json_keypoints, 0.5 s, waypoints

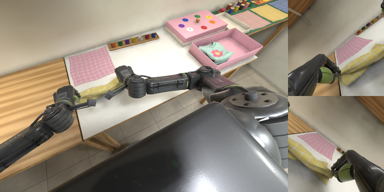R 469 -97 81, 38 2 -93, 93 1 38, 0, tips 15 39 124, 22 49 125, 5 47 125, -12 47 122, -28 49 109. L 471 131 80, 37 0 -93, -93 4 -37, 0, tips 15 -40 125, 23 -50 125, 4 -48 126, -13 -47 122, -28 -49 109. Base. Head -27 60. Camera 81 -30 569, 44 -23 -87, -46 -89 0
{"right": {"points": [423.9, -98.8, 192.2, 459.9, -96.7, 77.3, 478.5, -96.5, 84.9], "thumb": [15.4, 38.7, 124.1], "index": [22.3, 49.2, 125.4], "middle": [4.6, 47.0, 125.4], "ring": [-12.5, 47.1, 122.0], "little": [-27.9, 49.3, 109.4]}, "left": {"points": [426.5, 131.8, 191.8, 461.3, 131.8, 76.5, 479.9, 131.0, 83.9], "thumb": [15.2, -40.1, 125.3], "index": [23.4, -49.5, 125.4], "middle": [4.0, -47.8, 125.8], "ring": [-12.8, -46.9, 121.9], "little": [-27.9, -49.0, 109.4]}, "base": [0.0, 0.0, 0.000], "head": [-0.479, 1.052]}

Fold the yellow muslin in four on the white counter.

{"right": {"points": [395.0, -98.3, 165.1, 430.9, -96.4, 50.2, 449.5, -96.2, 57.7], "thumb": [17.1, 55.2, 117.8], "index": [20.2, 40.1, 121.7], "middle": [4.8, 42.0, 122.9], "ring": [-12.5, 47.6, 122.0], "little": [-27.5, 49.7, 109.3]}, "left": {"points": [397.0, 131.5, 164.8, 431.7, 131.5, 49.5, 450.3, 130.8, 56.9], "thumb": [17.1, -61.0, 117.3], "index": [20.2, -38.1, 121.6], "middle": [4.4, -42.4, 123.2], "ring": [-12.8, -47.2, 121.9], "little": [-27.7, -49.2, 109.4]}, "base": [-0.1, 0.1, 0.000]}
